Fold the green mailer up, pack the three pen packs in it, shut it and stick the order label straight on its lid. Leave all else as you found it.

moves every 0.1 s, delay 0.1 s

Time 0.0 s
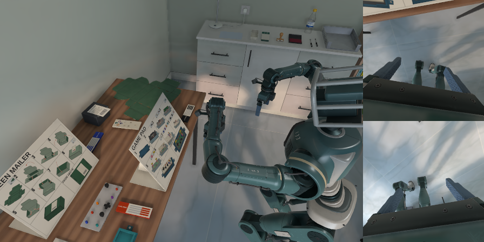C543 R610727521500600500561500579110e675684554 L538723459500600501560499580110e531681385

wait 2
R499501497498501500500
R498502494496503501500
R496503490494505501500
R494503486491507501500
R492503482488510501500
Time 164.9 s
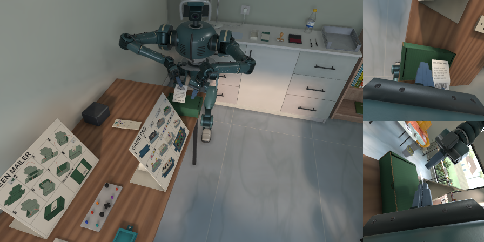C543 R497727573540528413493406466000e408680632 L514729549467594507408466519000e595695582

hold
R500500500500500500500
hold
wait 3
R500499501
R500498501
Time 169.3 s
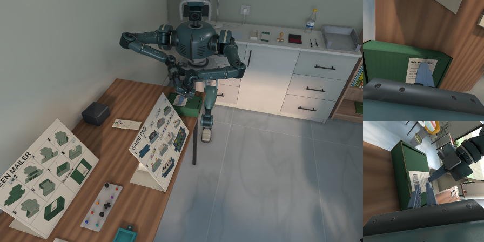C543 R492735578527547416491414449013e411676631 L494743554467594506408466518000e582701580

R472492491513511505500 L503506520
R463492486515509503500 L501510509
R458493483517507501500 L500508502
R458494482517506501500 L500504501
R458494480516507501500 L501498504
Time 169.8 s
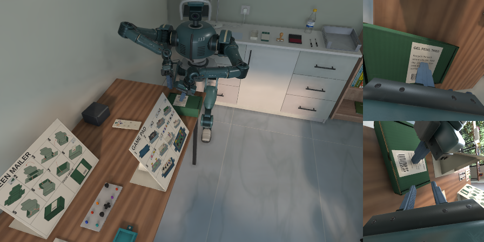C543 R476730573509568427485429431043e408664641 L496744562466594506408466518000e586702580

R459494481516507501500e497491512 L501492509
R465495485514505500500e499495506 L503492518e507493501
R474496488510504500500 L504497525
R485499494506502501500 L503506519
L502511508
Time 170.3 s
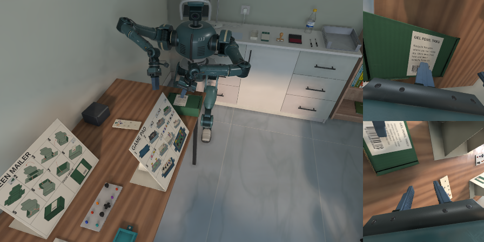C543 R456727565503585447477449417050e406661647 L497742569467594506408466518000e589700581

L500510502
L500506501
hold
hold
hold
R500500499 L501489501500500499500
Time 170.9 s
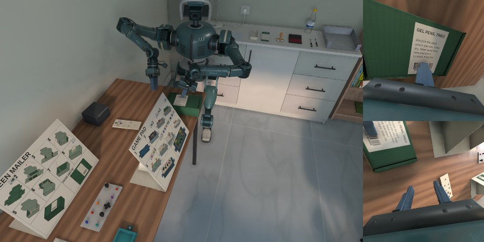C543 R454727565502586448477450416050e406661647 L498745571466594506408466518000e590702581

L505473500499500498540
L519467499498500498540
L535472499498499498540
L544478498498499499540e538488513
L547481498498499499500
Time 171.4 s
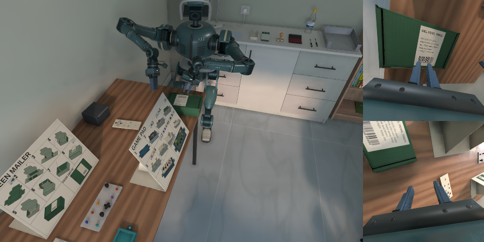C543 R454727564502586448477450416050e406661647 L506733571469595503407469518019e596696582

L547483498498500498500
L547483498498500498500
L548483498498500497500
L546483498498499498500
L539486499499499498500
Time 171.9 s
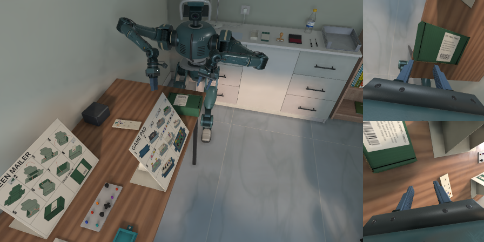C543 R454727564502586448477450416050e406661647 L532723569471596498406472519050e616692592

L530489499499500498500
L516494499
L505498500
hold
hold
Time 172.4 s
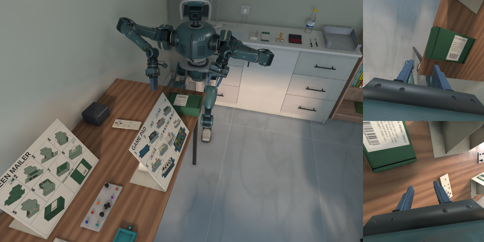C543 R454727564502586448477450416050e406661647 L545719569473596496405474519050e625692598

hold
hold
hold
hold
hold
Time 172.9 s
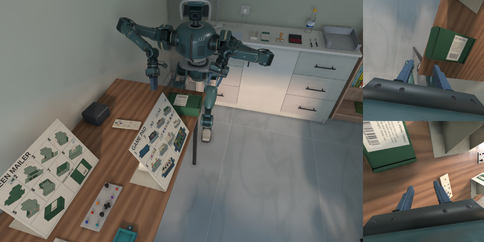C543 R454727564502586448477450416050e406661647 L545719569473596496405474519050e625692598

hold
hold
hold
hold
hold
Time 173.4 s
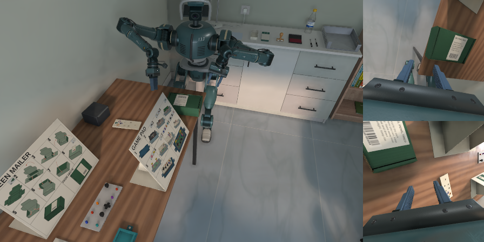C543 R454727564502586448477450416050e406661647 L545719569473596496405474519050e625692598

done
